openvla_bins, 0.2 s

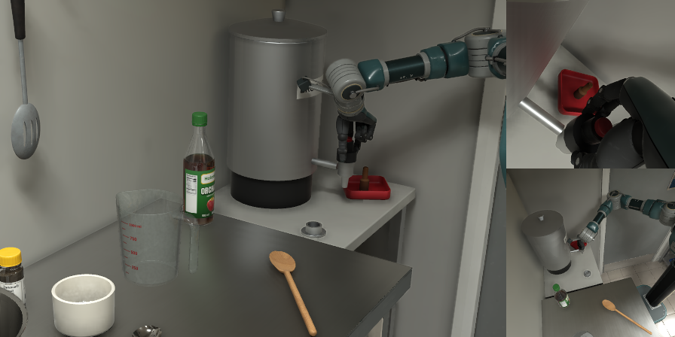R 217 -37 1941, -5 94 35, 42 -30 86, 39, tips 15 19 124, 24 74 125, 6 74 125, -10 43 56, -22 42 51. Base. Camera 776, 3 -94 -35

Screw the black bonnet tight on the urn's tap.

128 128 128 127 125 126 69 126 117 131 129 133 129 128 133 129 128 127 128 128 128 128 128 128 128
